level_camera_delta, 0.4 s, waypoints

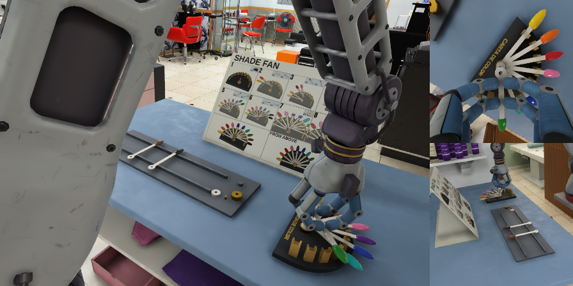R 220 371 393, 0 100 0, 99 0 13, 4, tips 18 -10 129, 18 10 130, -18 10 130, -18 -9 130. Base. Camera 437, 3 48 88, 100 -6 0

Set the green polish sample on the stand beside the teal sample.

R500506500500500500496t500512492i500480486m500480486r500519488
